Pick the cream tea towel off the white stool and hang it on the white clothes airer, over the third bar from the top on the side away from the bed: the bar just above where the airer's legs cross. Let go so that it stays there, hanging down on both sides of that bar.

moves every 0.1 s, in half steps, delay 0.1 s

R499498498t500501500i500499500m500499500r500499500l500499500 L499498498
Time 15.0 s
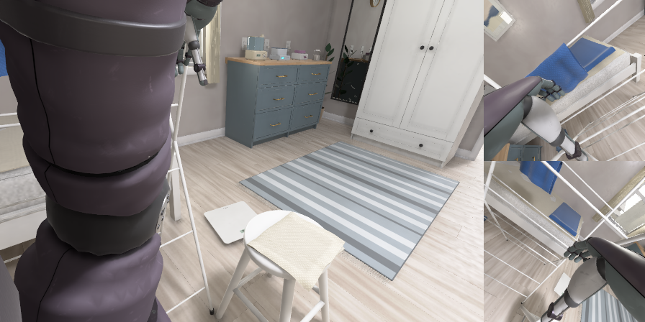C526 R472520388500600500433500575114t515476637i521609641m504609641r487610636l472611618e490459280 L372505379500600500567500425115t515524637i521391641m504391640r487390636l472389618e410458268

R514512495t500503501i500498500r500498500l500499501
R535532492501502502500t500508503i500495501m500498500r500496500l500497502
R560558488503502507500t500502501i500497500m500496500
R582578484502502509500t500502501i500499500m500499500r500499500l500497502
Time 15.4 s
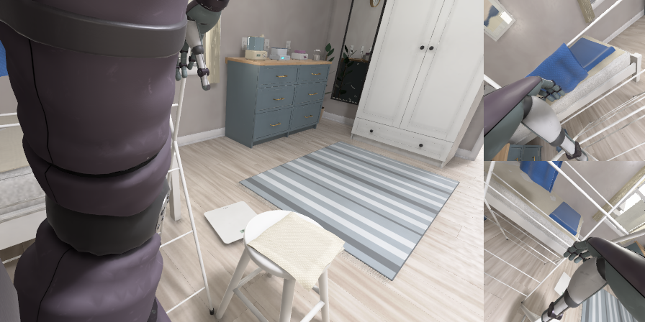C526 R475523388499600500434499575112t515480639i521606641m504608641r487607636l472609619e490459280 L372505379500600500567500425115t515524637i521391641m504391640r487390636l472389618e410458268

R594590483504502509500t500501500i500497499m500495500r500496500l500497501
R599596482504504511500t500505501i500499500m500499500r500495500 L500500498
R601598481504504511500t500516504i500493501m500496500r500495500l500497500
R603600481502504509500t500504501i500497500m500499500r500495500l500496500
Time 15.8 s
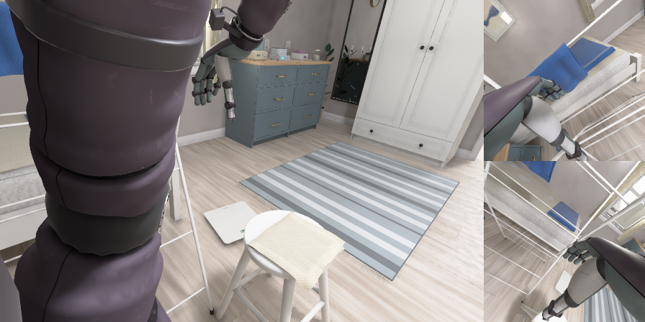C526 R490538386493600502435494576105t515484640i521603641m504604641r488602636l472605621e496461281 L372505379500600500567500425115t515524637i521391641m504391640r487390636l472389618e410458268

R603600481502502509500t500511502i500492500m500496500e544508539
R603600481502502509500t500496497i500497499m500495500r500495500l500496500e549510546 L499498498
R601598481502502509500i500496500m500495500r500496500l500496500
R603598483502502509500t500496498i500496500m500495500r500495500l500496500
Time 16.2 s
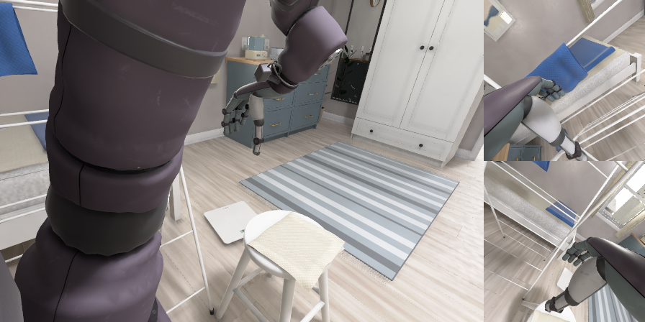C526 R506554383487599503437489577091t515492641i521596641m504599640r488597636l472599621e504462286 L372505379500600500567500425115t515524637i521391641m504391640r487390636l472389618e410458268

R601600489501502506500t500503499i500495500m500495500r500495500l500496499
R601602497497498503500t500505500i500495500m500495500r500496500l500496500
R600604503493496503500t500505500i500495500m500495500r500496500l500496500
R599604509490492500500t500505500i500496500m500495500r500496500l500496500
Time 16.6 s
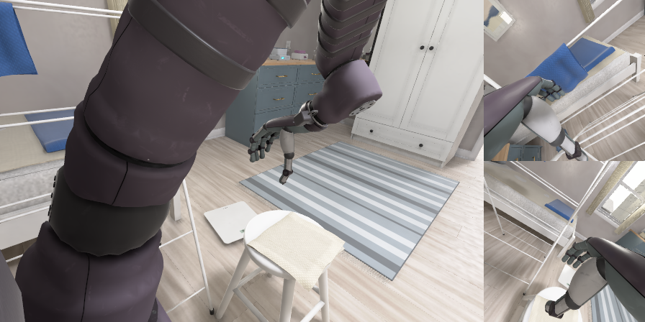C526 R523571382483598503437486577084t516493640i521591641m504593640r488591636l472594621e515466296 L372505379500600500567500425115t515524637i521391641m504391640r487390636l472389618e410458268

R598606513488492497500t499505500i500495500m500495500r500495500l500496500
R595606514488492497500t499505500i500496500m500495500r500495500l500496500
R595606514488492497500t500505500i500495500m500495500r500495500l500495500
R593606514488490497500t500504500i500496500m500495500r500495500
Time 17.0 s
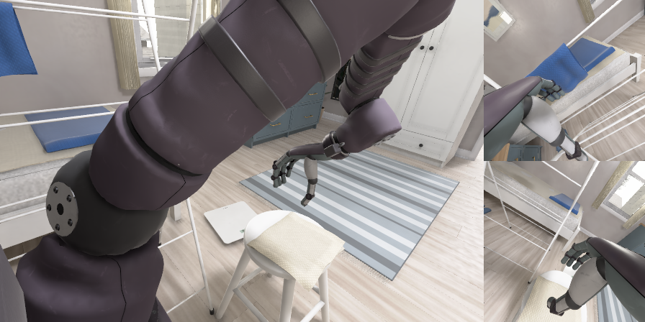C526 R539588384483598496433491574072t515499640i521585641m504587641r488586636l472589621e531478306 L372505379500600500567500425115t515524637i521391641m504391640r487390636l472389618e410458268

R593608516489490495500t500504500i500495500m500495500r500495500l500495500
R593608516489490495500i500495500m500495500r500496500l500495500
R585608514489492495500t500503500i500495500m500495500r500496500l500495500
R575606512491492496500i500496500m500495500r500496500l500496500
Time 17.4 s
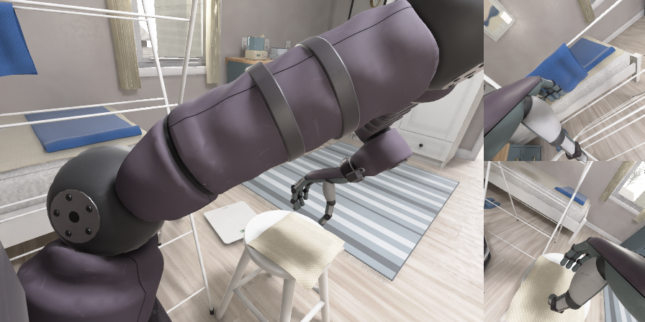C526 R555605386484598489429496571061t515504640i521579641m504581641r488580636l472582621e544496313 L372505379500600500567500425115t515524637i521391641m504391640r487390636l472389618e410458268

R553604508t500503500m500495500e536598541
R534604506497496497500t500503500i500498500m500496500r500497500l500498500e527588535
R516598504t500503500e520576527
R506588501t500503500i500497500l500499500
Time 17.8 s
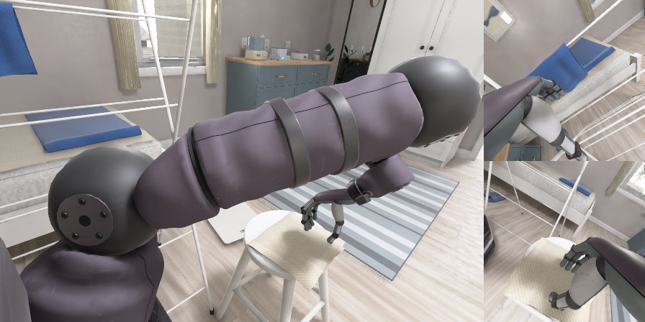C526 R563623388485598485427500568053t515507640i521575641m504575641r488576636l472579621e551513320 L372505379500600500567500425115t515524637i521391641m504391640r487390636l472389618e410458268

R502564500t500510499i500493499m500497499
Rt500502500i500498500m500499500
R500512500t500499500i500502500m500501500
hold
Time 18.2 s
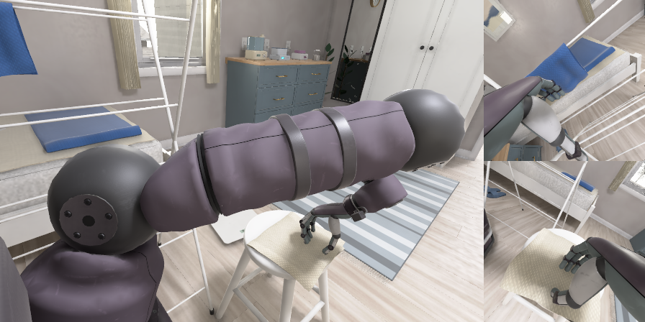C526 R564633388486598485427500568044t515513639i521571640m504573640r488575636l472578621e553522322 L372505379500600500567500425115t515524637i521391641m504391640r487390636l472389618e410458268

Rm500501500
Rt500499500
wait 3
R498496500
hold
hold
R500496498
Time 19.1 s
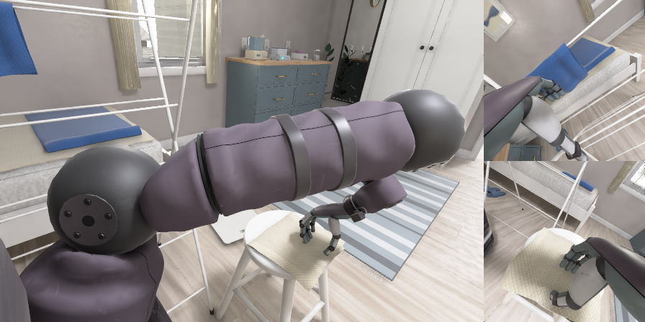C526 R564633388486598485427500568050t515510640i521574641m504575640r488575636l472578621e553522322 L372505379500600500567500425115t515524637i521391641m504391640r487390636l472389618e410458268

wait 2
R500498500
R500502500500498500500
R501506502
R501510502500496502500
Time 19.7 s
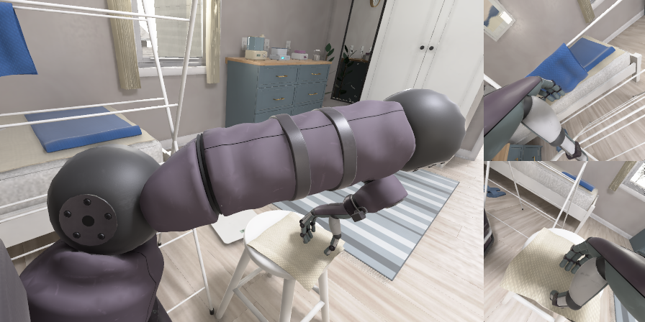C526 R564633388486598485427500568050t515510640i521574641m504575640r488575636l472578621e553522322 L372505379500600500567500425115t515524637i521391641m504391640r487390636l472389618e410458268

R501510502
R501510502
R501510502500498500500
R501512502
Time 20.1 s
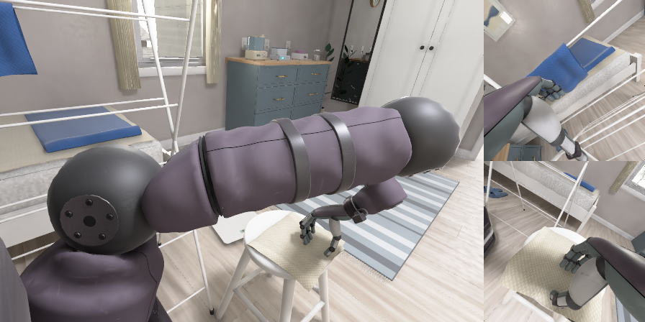C526 R565635388486598484426500567050t515510640i521574641m504575640r488575636l472578621e554525323 L372505379500600500567500425115t515524637i521391641m504391640r487390636l472389618e410458268

R500514502
R500514500
R500512500
R500512498
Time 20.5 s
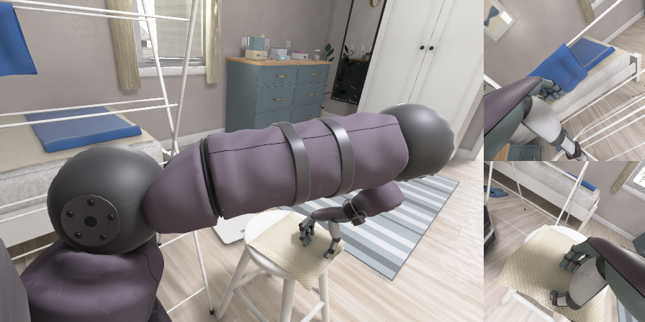C526 R565637389486598484425500566050t515510640i521574641m504575640r488575636l472578621e554527324 L372505379500600500567500425115t515524637i521391641m504391640r487390636l472389618e410458268

R500514498
R499514498
R500498500
Rm499500501
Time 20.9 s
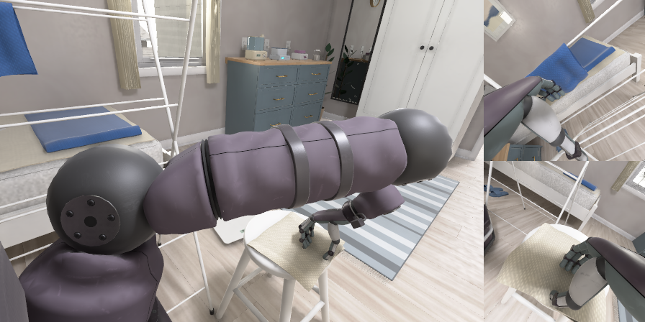C526 R565639389486598485425499566050t515510639i521574641m505574640r488575636l472578621e554529324 L372504378500600500567500425115t515524637i521391641m504391640r487390636l472389618e410458268

R500496498
Rr499501500
Rm499501501
hold
hold
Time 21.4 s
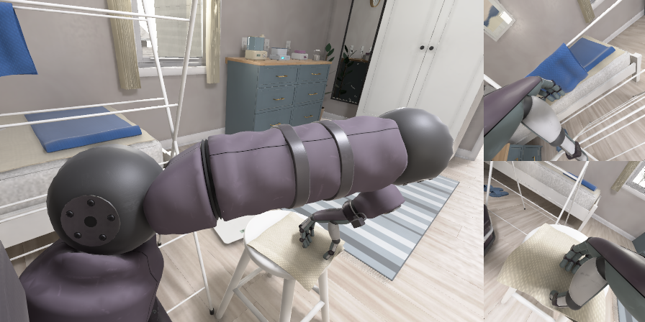C526 R565638389486598484425500566050t515510639i521574641m503575640r487575636l472578621e554528324 L372505379500600500567500425115t515524637i521391641m504391640r487390636l472389618e410458268

R498502500t499499500m500500501r500500501
Rt499504500i500495500m500495500r500496501l500495500
R499504498t500504500r500495500
R499504498i500495500m500495500r500494500l500495500
Ri500495500m500495500r500494500l500495500
Rt500502500i500495500m500495500r500495500l500495500
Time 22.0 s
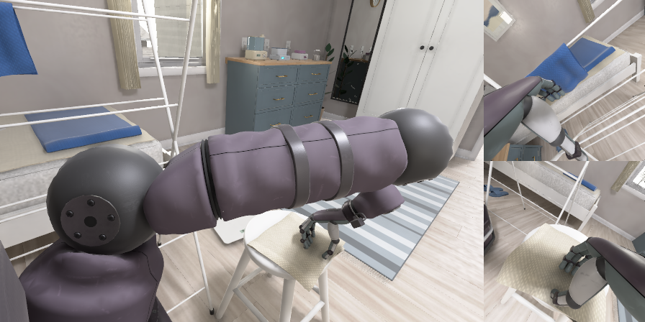C526 R565638389486598485425499566042t515512639i521569641m504570640r487570636l472573621e554528324 L372505379500600500567500425115t515524637i521391641m504391640r487390636l472389618e410458268

R499504496t500504500i500495500m500495500r500494500l500495500
Rt500504500i500495500m500496500r500494500l500495500
Rt500505500i500495500m500496500r500494500l500495500
Rt500505500i500495500m500496501r500494500l500495500
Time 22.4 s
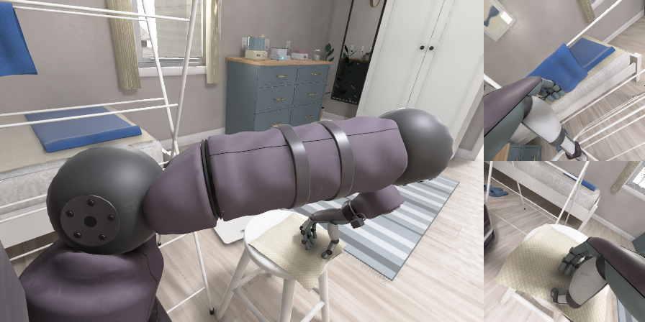C526 R565639389486598485425499566034t515515640i521563641m504565640r487564636l472566621e554528324 L372505379500600500567500425115t515524637i521391641m504391640r487390636l472389618e410458268

R501506496t500505500i500495500m500496501r500494500l500495500
Rt500506500i500495500m500496501r500494500l500495500
Rt500506500i500495500m500496500r500494500l500495500
R499504498t500506500i500495500m500496501r500494500l500495500
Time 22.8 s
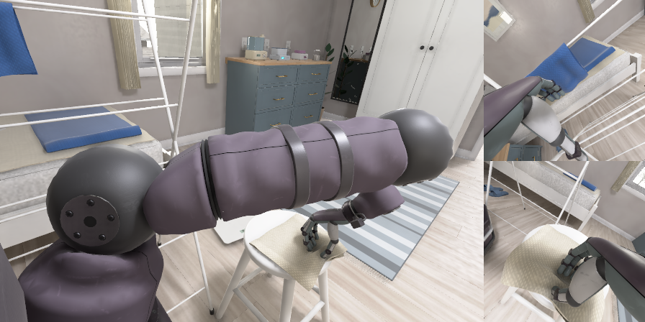C526 R565639389486598485425499566025t515518640i521557641m504561640r487558636l472560621e554529324 L372505379500600500567500425115t515524637i521391641m504391640r487390636l472389618e410458268

Rt500506500i500495500m500496501r501494499l500495500
Rt499507500i500494500m500496501r501494499l500495500
Rt499507499i500494499m500495500r500494500l500495500
Rt499507499i500494499m500495500r500495500l500495500
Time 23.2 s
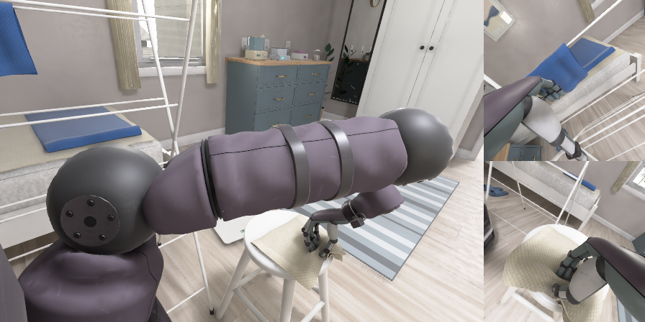C526 R565639389486598485425500566015t516523640i521551641m504555640r488551636l472553621e554528324 L372505379500600500567500425115t515524637i521391641m504391640r487390636l472389618e410458268

R499504496t499507499i500494499m500496500r500495500l500494500
Rt500502500i500495500m500496501r500494500l500494500
Ri500494500m500496501r500494500
Rm500495500
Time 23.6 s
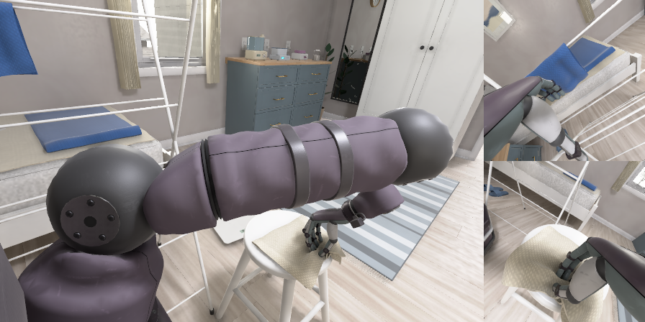C526 R565638389486598485425500566010t516523640i521546641m504551640r487546637l472546621e554528324 L372505379500600500567500425115t515524637i521391641m504391640r487390636l472389618e410458268

Rm500495500
Rt499504499m500495500
Rt499510498i499496498m500499499
Rt500518496i498492496m500497498
Rt501525493i498489494m501496497
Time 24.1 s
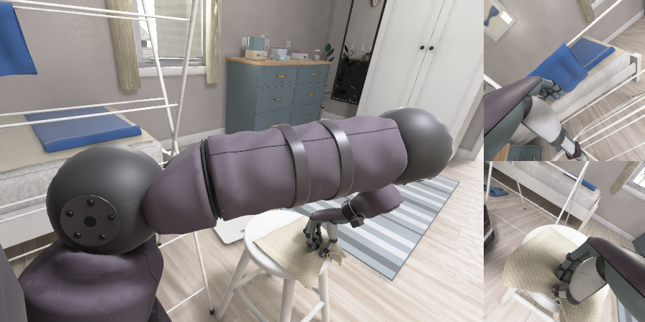C526 R565638389486598485425500566009t516522641i521544642m504548641r487543637l472545621e554528324 L372505379500600500567500425115t515524637i521391641m504391640r487390636l472389618e410458268

R501504496t501527493i498488494m501495498
Ri498488494r501496498
Rm500498499
R499504498m500497499r501496498
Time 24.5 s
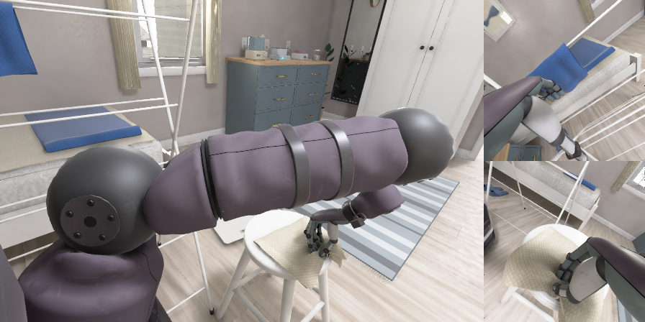C526 R565639389486598484425500566005t516525640i521543641m505545639r487544637l472545621e554528324 L372505379500600500567500425115t515524637i521391641m504391640r487390636l472389618e410458268

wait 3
R498486500
R496472501
R493452504
R490438508
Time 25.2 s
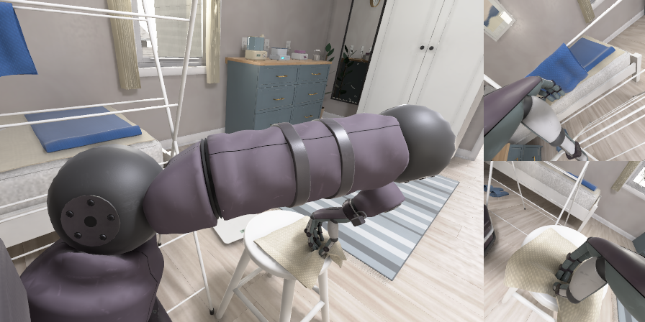C526 R565636389486598484425500566004t515526640i521543641m504545639r488541635l472545621e554527324 L372505379500600500567500425115t515524637i521391641m504391640r487390636l472389618e410458268

R485424513500502500500
R477416519500504500500t501524493m500496498
R471412528
R466412533500506500500e478434507
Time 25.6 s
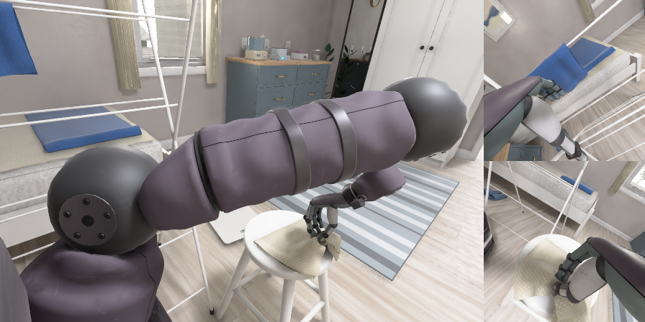C526 R562624391486598485426500567004t515526640i521543641m504545639r488541635l472545621e552519322 L372504379500600500567500425115t515524637i521391641m504391640r487390636l472389618e410458268

R460420540500506500500e476440513
R455428543500508500500e475446517
R455442541e480460516
R460454538500506500500e482468514
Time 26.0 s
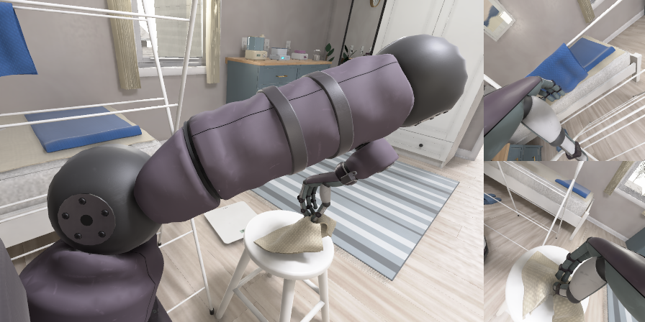C526 R556612398486598485429500570004t515526640i521543641m504545639r488541635l472545621e549508324 L372505379500600500567500425115t515524637i521391641m504391640r487390636l472389618e410458268

R474470525e489482512
Re494492507
hold
hold
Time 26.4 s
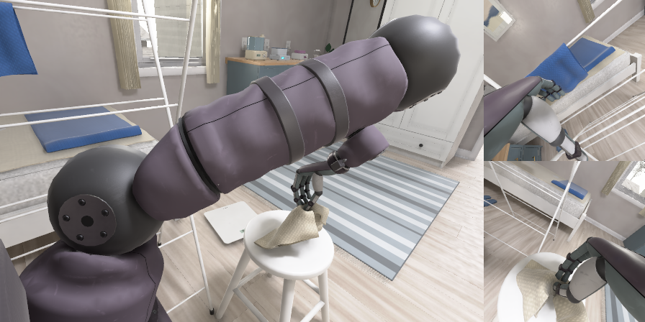C526 R552607402485598485430500571004t515526640i521544641m504545639r488541635l472545621e546504326 L372505379500600500567500425115t515524637i521391641m504391640r487390636l472389618e410458268

hold
hold
hold
hold
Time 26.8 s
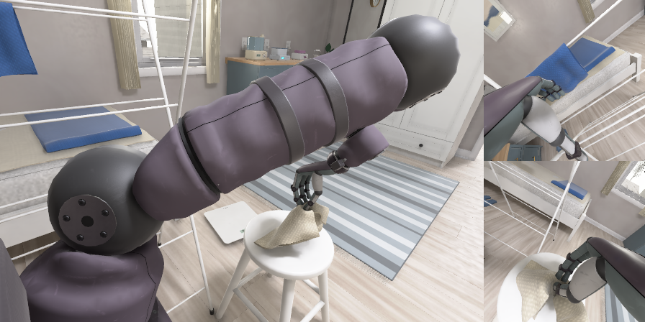C526 R551607402485598485430500571004t515526640i521544641m504545639r488541635l472545621e546504326 L372505379500600500567500425115t515524637i521391641m504391640r487390636l472389618e410458268

hold
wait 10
R503468495502502500500
R509438490501504502500
R517402481503506503500
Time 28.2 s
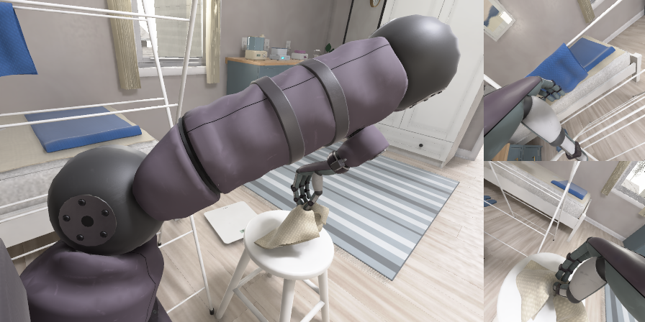C526 R552607402485598485430500572004t515526640i521544641m504545639r488541635l472545621e546504325 L372505379500600500567500425115t515524637i521391641m504391640r487390636l472389618e410458268

R522382474503506503500e472438469
R526372469503506503500
R529372466
R529384466501502502500
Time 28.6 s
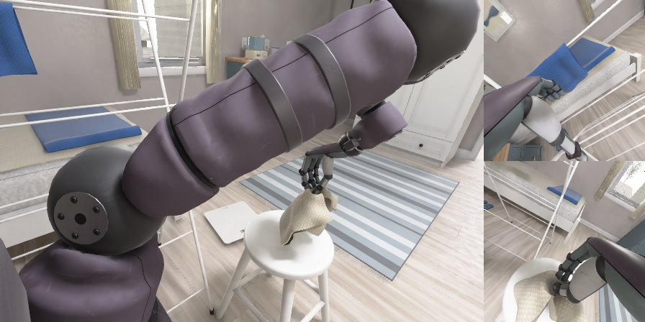C526 R555589399483598488433498574004t515526640i521544641m504546639r488541635l472545621e542494320 L372505379500600500567500425115t515524637i521391641m504391640r487390636l472389618e410458268

R526402469
R518434477
hold
hold
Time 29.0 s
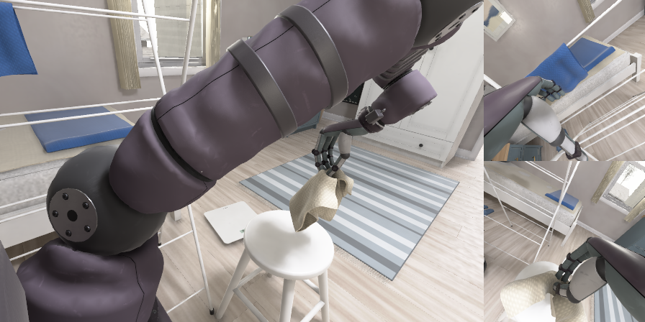C526 R559573394483598489433496574004t515526640i521544641m504546640r488541635l472545621e538487315 L372505379500600500567500425115t515524637i521391641m504391640r487390636l472389618e410458268

hold
hold
hold
hold
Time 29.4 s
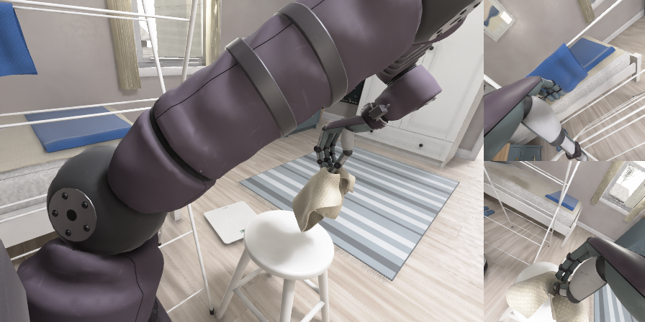C526 R559571393482598489433496574004t515526640i521544641m504546640r488541635l472545621e538487315 L372505379500600500567500425115t515524637i521391641m504391640r487390636l472389618e410458268

hold
hold
hold
hold
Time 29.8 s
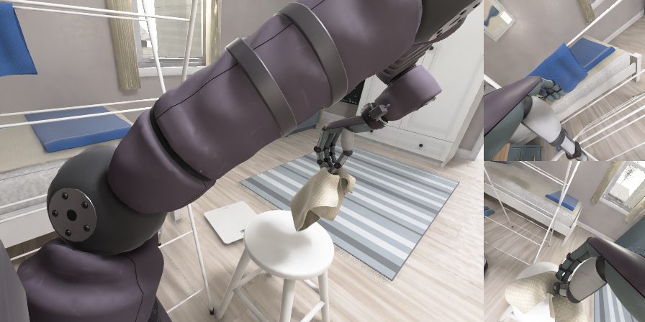C526 R559571393482598489433496574004t515526640i521544641m504546640r488541635l472545621e538487315 L372505379500600500567500425115t515524637i521391641m504391640r487390636l472389618e410458268

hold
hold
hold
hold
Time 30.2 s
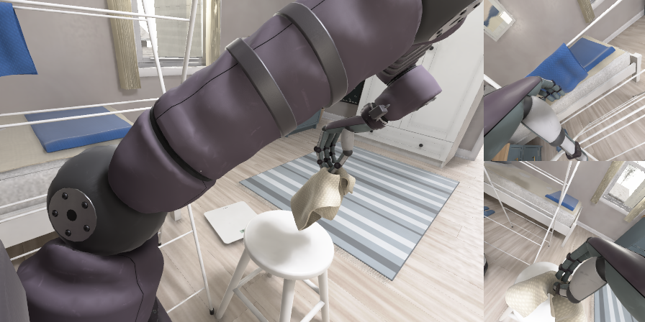C526 R559572393482598489433496574004t515526640i521544641m504546640r488541635l472545621e538487315 L372505379500600500567500425115t515524637i521391641m504391640r487390636l472389618e410458268

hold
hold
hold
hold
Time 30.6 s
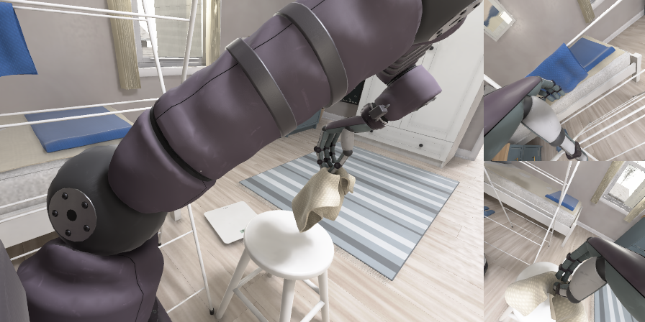C526 R559572393482598489433496574004t515526640i521544641m504546640r488541635l472545621e538487315 L372505379500600500567500425115t515524637i521391641m504391640r487390636l472389618e410458268

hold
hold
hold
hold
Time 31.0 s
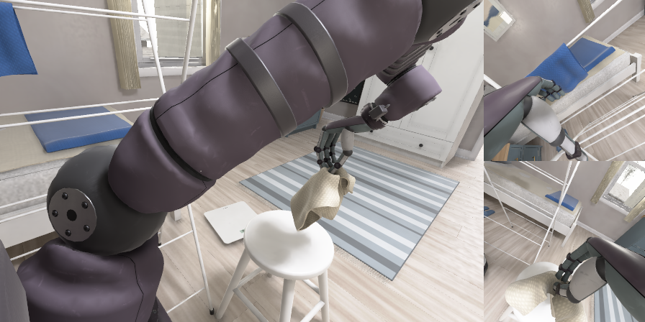C526 R559572393482598489433496574004t515526640i521544641m504546640r488541635l472545621e538487315 L372505379500600500567500425115t515524637i521391641m504391640r487390636l472389618e410458268

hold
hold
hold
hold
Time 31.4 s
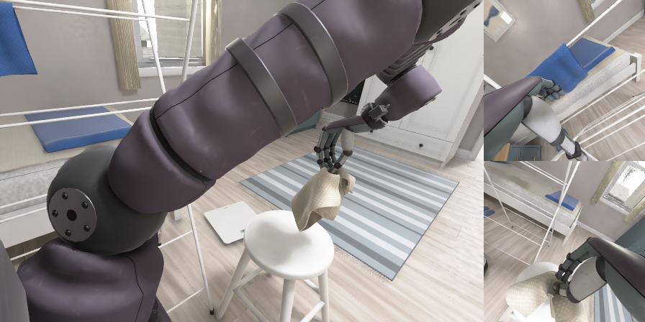C526 R559572393482598489433496574004t515526640i521544641m504546640r488541635l472545621e538487315 L372505379500600500567500425115t515524637i521391641m504391640r487390636l472389618e410458268

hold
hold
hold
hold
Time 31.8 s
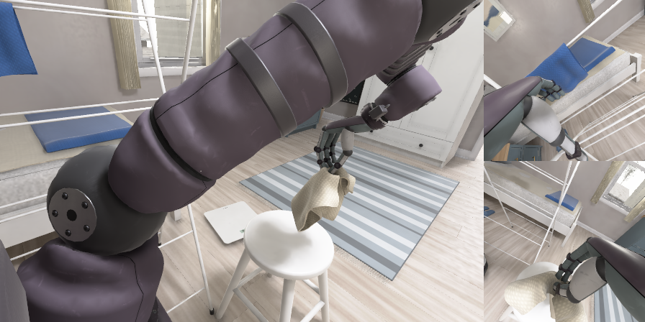C526 R559572393482598489433496574004t515526640i521544641m504546640r488541635l472545621e538487315 L372505379500600500567500425115t515524637i521391641m504391640r487390636l472389618e410458268

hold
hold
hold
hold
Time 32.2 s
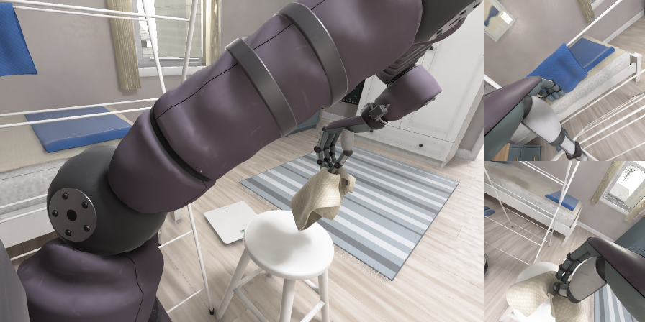C526 R559572393482598489433496574004t515526640i521544641m504546640r488541635l472545621e538487315 L372505379500600500567500425115t515524637i521391641m504391640r487390636l472389618e410458268

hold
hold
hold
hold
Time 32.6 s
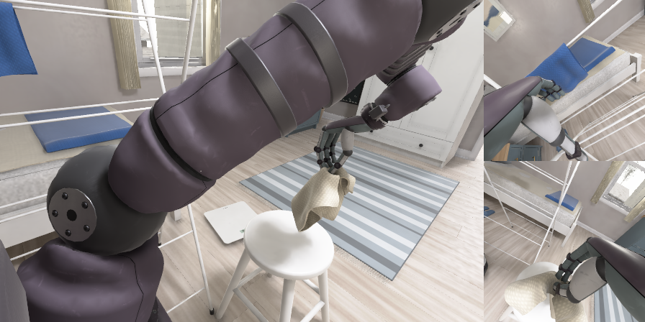C526 R559572393482598489433496574004t515526640i521544641m504546640r488541635l472545621e538487315 L372505379500600500567500425115t515524637i521391641m504391640r487390636l472389618e410458268

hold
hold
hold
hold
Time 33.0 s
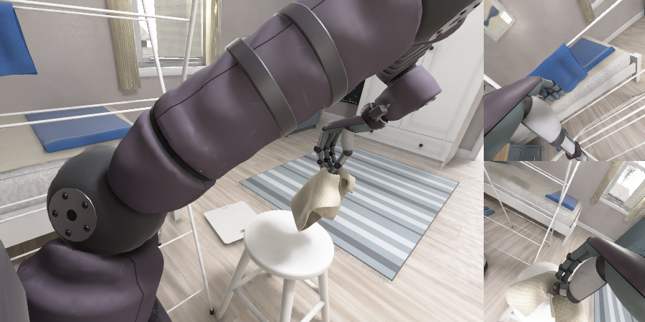C526 R559572393482598489433496574004t515526640i521544641m504546640r488541635l472545621e538487315 L372505379500600500567500425115t515524637i521391641m504391640r487390636l472389618e410458268

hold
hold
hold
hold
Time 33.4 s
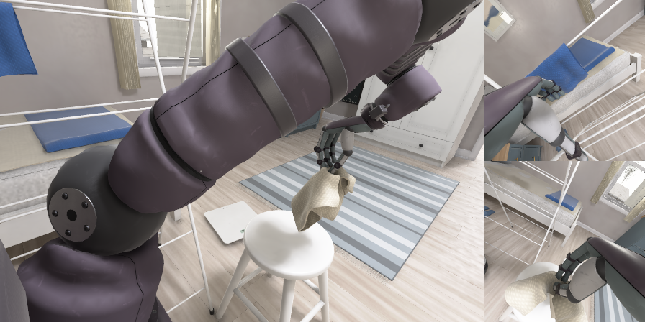C526 R559572393482598489433496574004t515526640i521544641m504546640r488541635l472545621e538487315 L372505379500600500567500425115t515524637i521391641m504391640r487390636l472389618e410458268

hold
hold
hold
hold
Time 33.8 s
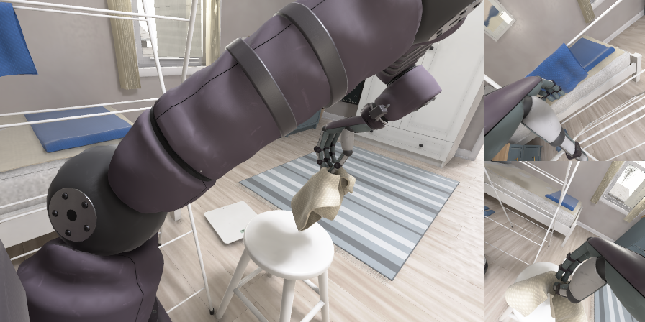C526 R559572393482598489433496574004t515526640i521544641m504546640r488541635l472545621e538487315 L372505379500600500567500425115t515524637i521391641m504391640r487390636l472389618e410458268

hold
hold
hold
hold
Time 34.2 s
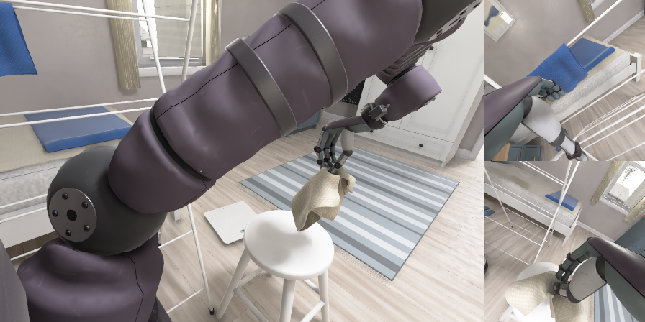C526 R559572393482598489433496574004t515526640i521544641m504546640r488541635l472545621e538487315 L372505379500600500567500425115t515524637i521391641m504391640r487390636l472389618e410458268

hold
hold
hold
R481512518t502522494i498489495m500497499
R460526540t501518495i499491496m500498499e499506529
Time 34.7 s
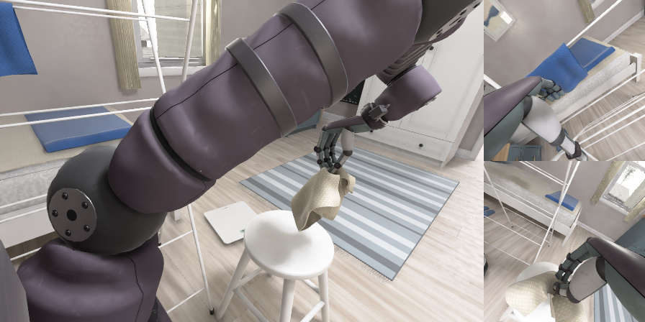C526 R559572393482598489433496574004t515526640i521544641m504546640r488541635l472545621e538487315 L372505379500600500567500425115t515524637i521391641m504391640r487390636l472389618e410458268

R437544565499500498500t501515496i499492496r500501500
R426552579t501513497i500493497m500499500
R420558586497500495500t500511497i499494497
R420560588t500510498
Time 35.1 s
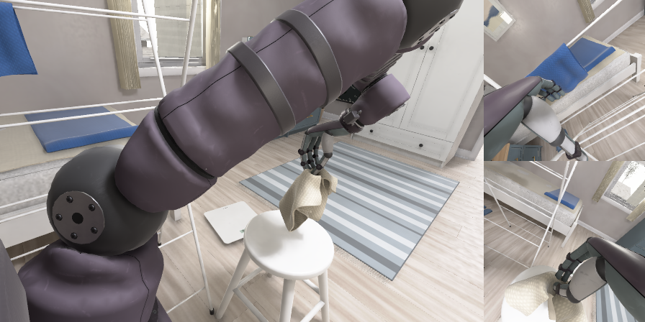C526 R550579404483598488433498574005t515526641i521544642m504546640r488542635l472545621e538488321 L372505379500600500567500425115t515524637i521391641m504391640r487390636l472389618e410458268

R423564585t500509498i499495498
R426568579r500501500e505538565
R435574569t500508498m500499499
R445578559i499495498
